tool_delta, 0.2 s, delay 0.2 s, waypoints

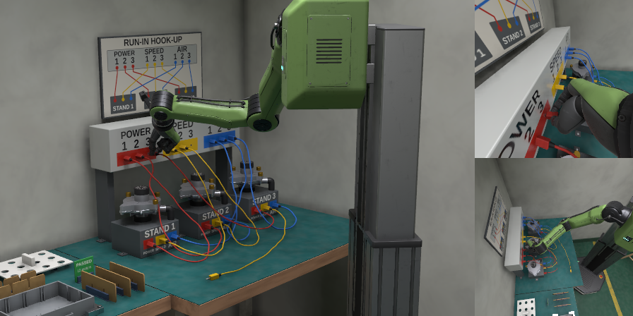R -261 462 2247, -55 78 30, 65 18 74, 0, tips 10 42 121, 15 63 126, 6 45 63, -10 44 56. Base. Camera 733, 0 21 98, 100 1 0

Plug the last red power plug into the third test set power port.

R503498505501500499501t510530483i510455474m500499500r500500500 B500500500
